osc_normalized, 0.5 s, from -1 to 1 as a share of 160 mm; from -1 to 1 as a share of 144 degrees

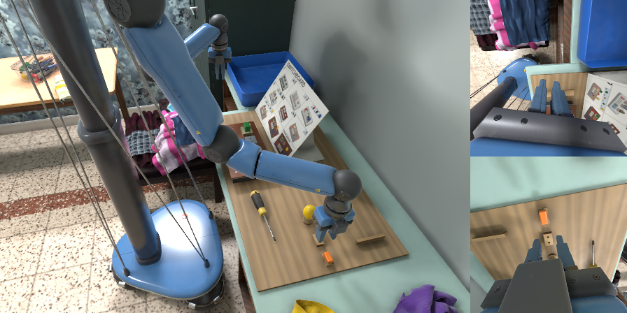R 484 -470 898, 0 1 -100, -100 -1 0, 31. L 349 338 993, 0 0 -100, 97 -26 0, 13. Base. Camera 111 -872 1681, 18 70 -69, 97 -24 0

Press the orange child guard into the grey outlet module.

[0.028, -0.198, -0.230, 0.000, 0.000, 0.000, 0.33, 0.000, 0.000, 0.000, 0.000, 0.000, 0.000, 0.71, 0.000, 0.000, 0.000]
